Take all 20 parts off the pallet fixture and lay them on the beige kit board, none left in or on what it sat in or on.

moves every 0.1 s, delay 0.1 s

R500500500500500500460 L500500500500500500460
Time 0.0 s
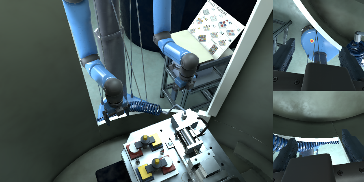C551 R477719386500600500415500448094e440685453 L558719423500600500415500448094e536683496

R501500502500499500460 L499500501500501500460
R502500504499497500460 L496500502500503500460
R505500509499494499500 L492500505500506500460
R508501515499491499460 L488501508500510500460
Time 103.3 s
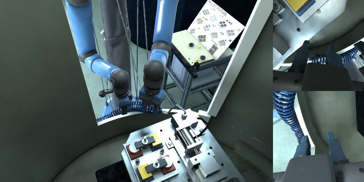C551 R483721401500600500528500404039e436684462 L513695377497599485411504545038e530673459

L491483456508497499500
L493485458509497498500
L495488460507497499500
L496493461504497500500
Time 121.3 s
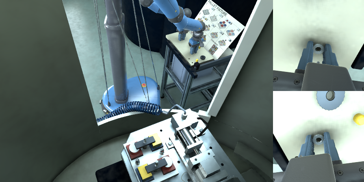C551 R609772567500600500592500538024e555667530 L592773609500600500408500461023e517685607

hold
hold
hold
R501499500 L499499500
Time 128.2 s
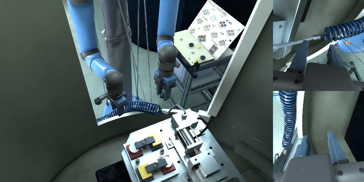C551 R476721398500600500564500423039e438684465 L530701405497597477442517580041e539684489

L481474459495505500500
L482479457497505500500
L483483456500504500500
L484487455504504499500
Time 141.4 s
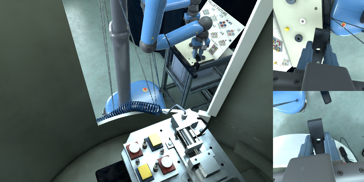C551 R593720501502600500599498517026e516684483 L590720566502600500401502484025e519685592

B499510535
B499508527
B500505519
B500503512
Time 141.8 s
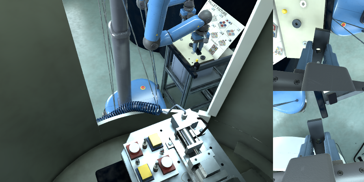C551 R595720514502600500596498526026e521684489 L586720578502600500403502474025e512685598

hold
hold
hold
hold
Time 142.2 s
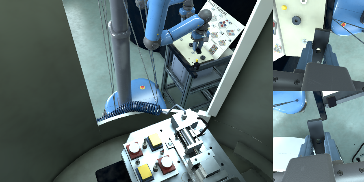C551 R596720515502600501596498528026e521684490 L585720580502600500404502473025e510685599

hold
hold
R502501504 L503502503
R506503508 L509506505500499500500
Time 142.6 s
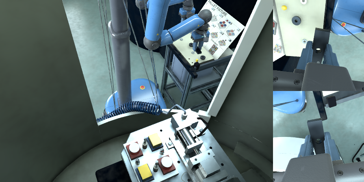C551 R596721515502600500596498528026e521684490 L586721580502600500404502473025e510685599

R512507515500499500500 L517511510500498500500
R518511523500498500500 L525517515500497500500
R523514531500498501500 L531522519500497501500
R526516536500497500500 L536525522500497500500
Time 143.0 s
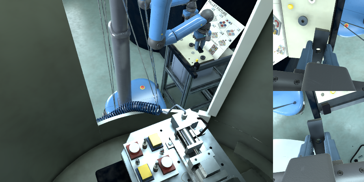C551 R602725523502600500596498529026e528685492 L594727585501600500405501469025e515685598

R527517537500497500500 L537527524500496500500
R527517537501498500500 L536526523500496500500
R527517537501498500500 L532522520501496500500
R527517536500497500500 L527518516501497500500
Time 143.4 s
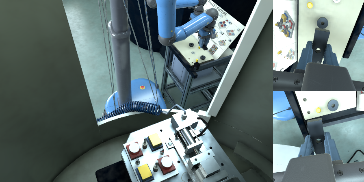C551 R616734542501600500594499534026e546684502 L612740596499600500407499463025e532682599

R527516536500497500500 L519513512500498499500
R527516536501497500500 L511507507
R524514532 L505502503
R519511526500499500500
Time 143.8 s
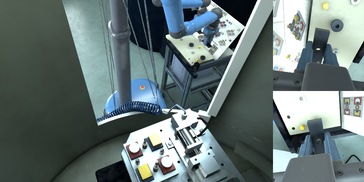C551 R626741556500600500593500537026e558681510 L618745600500600500408500461025e538680599

R512507518500499499500
R507503510501499499500
R503501504
hold
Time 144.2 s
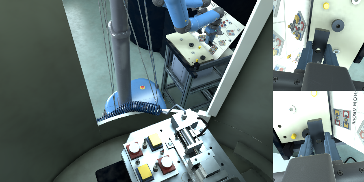C551 R631744563500600500592500539026e566677517 L618745600500600500408500461025e538680599

hold
R500503500 L500503500
R500509500 L500509500
R500517500 L499518500
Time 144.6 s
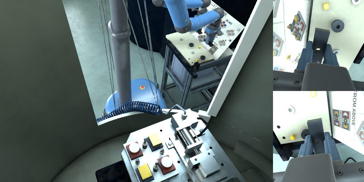C551 R631747563500600500592500539026e567676517 L618747600500600500408500461025e539680599

R499525499 L499525500
R499530499500500500500 L500529500
R500531500 L500531500500500500500
R500530500500500500500 L499531500
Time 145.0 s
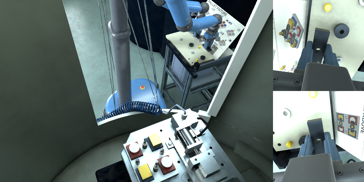C551 R631758563500600500592500539026e568675519 L618758600500600500408500461025e540679599

R500528500 L500528500
R500521500 L500521500
R499514500 L500514500
R499509500 L499509499
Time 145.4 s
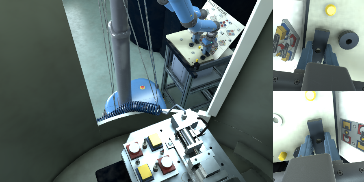C551 R632770563500600500592500539026e574671523 L618770600500600500408500461025e545677599

R499506500 L499506499
R500502500
L499500500
hold
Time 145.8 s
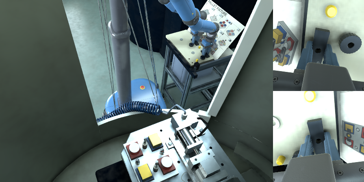C551 R631772563500600500592500539026e577669525 L618772599500600500408500461025e547676599

hold
R499501500500500500515 L499501500500500500515
R499501500500500500514 L499501500500500500514
hold
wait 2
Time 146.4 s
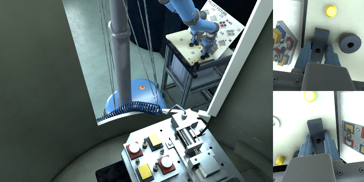C551 R631772563500600500592500539030e577669525 L618773599500600500408500461038e547676599

hold
R500497500 L500497500
R501492500 L500492500
R499484498 L498484499
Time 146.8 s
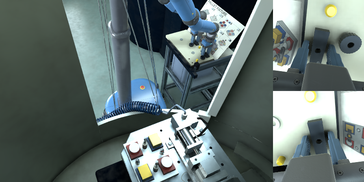C551 R631772563500600500592500539040e577669525 L618772600500600500408500461039e547676599

R497475496 L495475497
R491470490 L487469494500501500500
R483469481500501500500 L478466491
R477470474500502500496 L473465489500502500496
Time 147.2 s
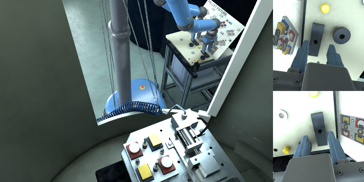C551 R630762561500600500592500539040e568675518 L615762598500600500407500462039e539680599

R475470471500502500500 L471464488500502500500
R475469470500502500500 L470463487500502500500
R475469470500502500506 L470462488500502500500
R474470469 L470462488500502500500
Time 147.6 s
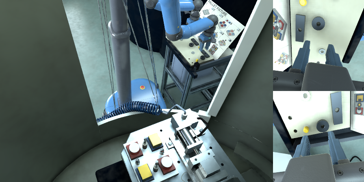C551 R619748549501600501593499536039e552683506 L603746593501600500406501465035e523684598

R474470469500502500500 L470463488500502501500
R474469470 L471465488500502501500
R475469470499502501500 L475469489500502500500
R476471471499502501500 L480475492
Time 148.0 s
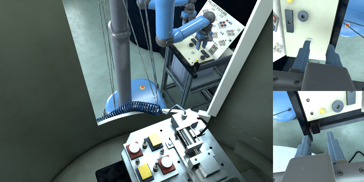C551 R608734536502600501594498534036e537685496 L590729588502600500405502468035e511685599

R479475476500502500500 L487484495500501501500
R484480481 L493492497
R490487487 L498497499
R494493492 L500499500
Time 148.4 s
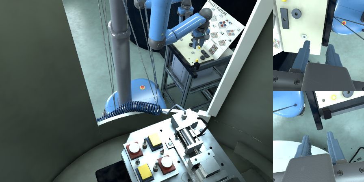C551 R598722524502600501595498531036e526685491 L583721585502600500405502469035e507685600

hold
hold
hold
hold
B500500499
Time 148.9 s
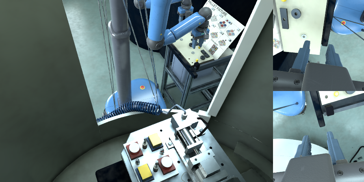C551 R597721523501600501595499531036e526685491 L584721585501600500405501469035e507685600

B500498495
B500496488
B500494480
B500493472
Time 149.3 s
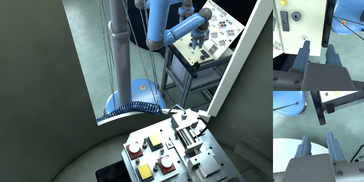C551 R597721520501600501596499529036e525685490 L585721582501600500404501472035e509685599

B500490465
B500488459
B500487452
B500486446
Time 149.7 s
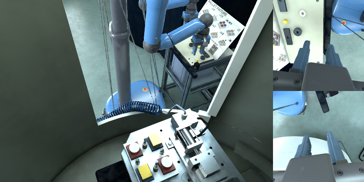C551 R594721504501600501598499517036e521685483 L590721568501600500401501483035e516685593

B500484441
B500482436
B500481432
B500480428
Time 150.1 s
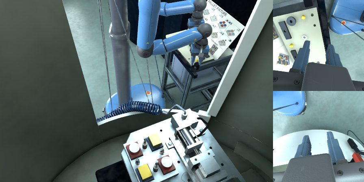C551 R587721480501600500600499498036e511685474 L595721543501600500400501502035e526685583

B500479424
B499478421
B499477420
B500477419
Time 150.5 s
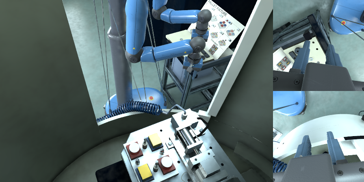C551 R572721452501600500597499475036e497685465 L594721512501600500403501526035e537685567

R499499500 B500478419
B499478419
B499478420
B500478421
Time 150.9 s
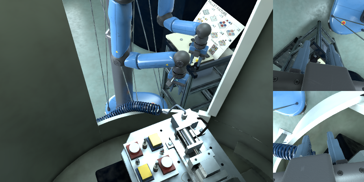C551 R548721427501600500587499451036e479685458 L585721479501600499413501549035e544685548

B500479424
B499479427
B499480431
B500482435
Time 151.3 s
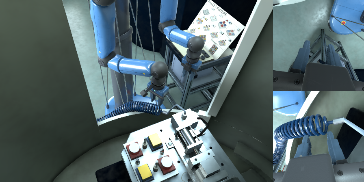C551 R522721410501600500573499432036e461685457 L570721452501600499427501568035e545685528

B500484440
B500485445
B500486450
B500488456
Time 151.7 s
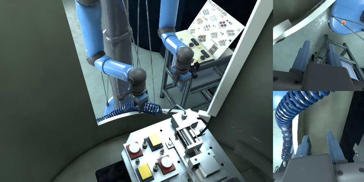C551 R499721402501600499560499420036e448685459 L554721435501600499440501580035e543685513

B500490464
B500492471
B500494478
B501496485
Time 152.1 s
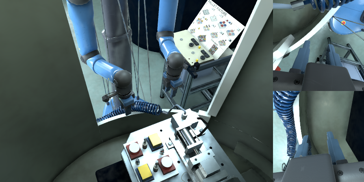C551 R484721399501600499551498414036e438685462 L542721425501600499450501586035e540685503

B501498492
hold
hold
hold
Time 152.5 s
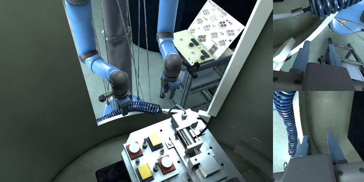C551 R483721398501600499549499413036e437685462 L541721424501600499451501587035e540685501

hold
hold
hold
L498497496
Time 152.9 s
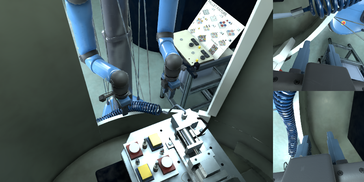C551 R483721399501600499549498413036e437685462 L541721424500600499451501587035e540685501

L494493491498500500500
L489487482496501500500
L485482475494501500500
L480477467493501501500
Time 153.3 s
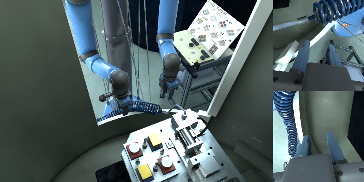C551 R483721399501600499549499413036e437685462 L538717418501600495452505587035e540685498

L477474462492502502500
L476472461492502502500
L475472461492502502500
L475472461493502502500
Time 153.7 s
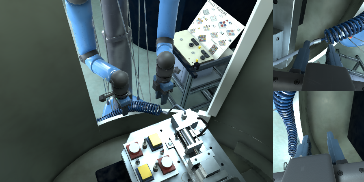C551 R483721399501600499549499413036e437685462 L527705402498599483453514587035e538684484

L476472462494502502500
L477473461495502501500
L479474459497502501500
L482476457499502501500
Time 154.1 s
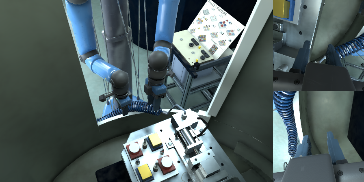C551 R483721399501600499549498413036e437685462 L517693384496597475456520587035e534679468

L485478456501502500500
L488480455505502499500
L491483456508501498500
L494487461511501497500
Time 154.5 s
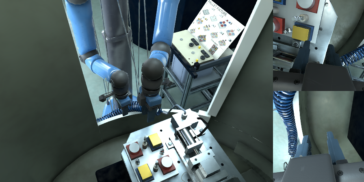C551 R483721399501600499549498413036e437685462 L510684364496598481458516590035e528667447

L495490467513502497500
L497498472511501498500
L497512476507501499500
L498525484504501499500
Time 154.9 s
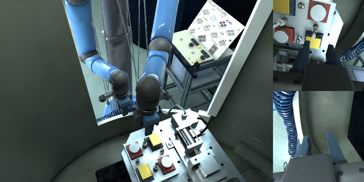C551 R483721398501600499549498413036e437685462 L508682350499600498460501592035e525646428

L500533494
L501536499
L501538501
L500533501
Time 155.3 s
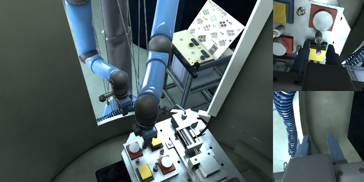C551 R483721399501600499549499413036e437685462 L508698347500600501461499592035e524641424

L500528501
L500521500
L500514500
L500507500
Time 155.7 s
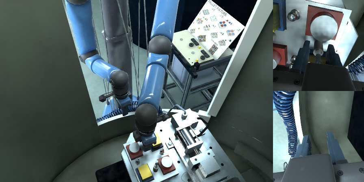C551 R483721399501600499549499413036e437685462 L508708347500600501461500592035e524641424

hold
hold
hold
L500500500500500500473
hold
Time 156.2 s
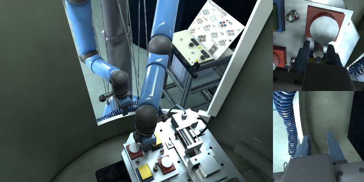C551 R483721399501600499549499413036e437685462 L508709347500600500461500592035e524641424

hold
hold
hold
L500496500
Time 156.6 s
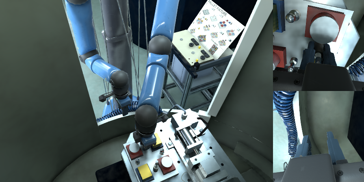C551 R483721399501600499549499413036e437685462 L508709347500600500461500592019e524641424

L500491500
L500483500
L500474500
L500469500
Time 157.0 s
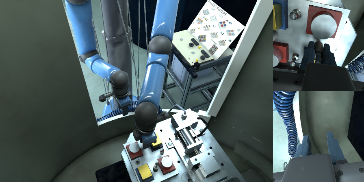C551 R483721399501600499549499413036e437685462 L508703347500600500461500592018e524642425

L500467500
L500466500
L500467500
L500471505499499500500
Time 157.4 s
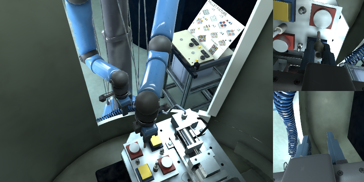C551 R483721399501600499549499413036e437685462 L508689347500600500461500592018e524641424

L502477513498499501500
L503489521495498501500
L504502528491497502500
L504511533489497503500
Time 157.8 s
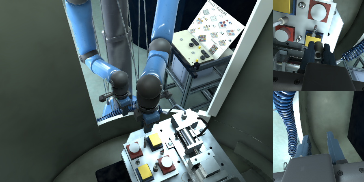C551 R483721398501600499549499413036e437685462 L509681353499600493459506591018e525648429

L506514539489497503500
R500499500 L508517544491496503500
R502496496 L510519546494496502500
R505491490498501499500 L513520545496496501500
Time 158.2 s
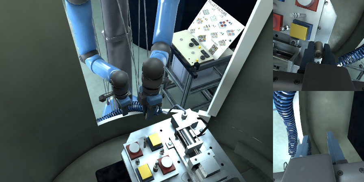C551 R483721398501600499549499413036e437685462 L512687371495597477453518587018e529668449

R509484481495501497500 L517522543499496501500
R513477472493501495500 L520524542502496500500
R517471465492501494500 L522525541503496499500
R519468461491502494500 L524526540504496499500
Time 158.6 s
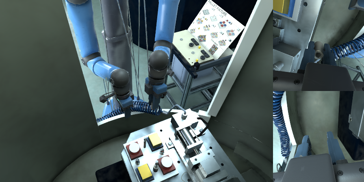C551 R487712388507599491548489413036e441685456 L519696390496597476448519584018e534679469

R519466460491502494500 L525525539506496499500
R519466460491502495500 L525525539507496499500
R519468459492502496500 L524525540507496499500
R519470458494502496500 L523524539507496499500
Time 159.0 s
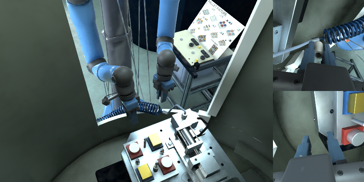C551 R496698370514596477544473414036e450684443 L531708408498599484443512581018e539684487

R520473457495502497500 L520521534507497499500
R521476456497502498500 L517517528506497499500
R521480455500502500500 L511511519504498499500
R521484455503502502500 L506506510503499500500
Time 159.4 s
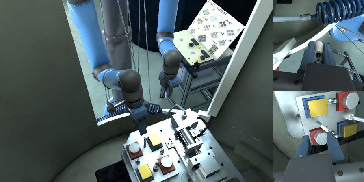C551 R505686351517594472540467414036e460679425 L539716422500600493439505579018e540685500

R521486455505502503500 L503503504
R520488456507502504500
R518492461511501506500
R515498469513501507500
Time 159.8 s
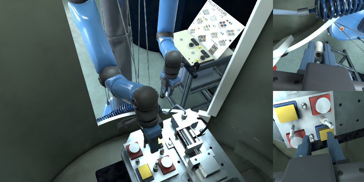C551 R514681331511598481539479410036e472665405 L540718423500600495439504579018e540685502

R509507480512501507500
R504517490510501506500
R501527497506500504500
R500534500
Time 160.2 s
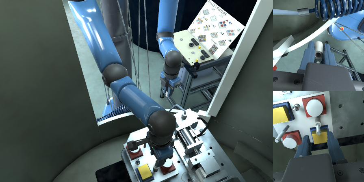C551 R518685323500600499539499408036e479649391 L540718423500600495439504579018e540685502

R500537500500500500500
R500536500
R500532501
R500526501
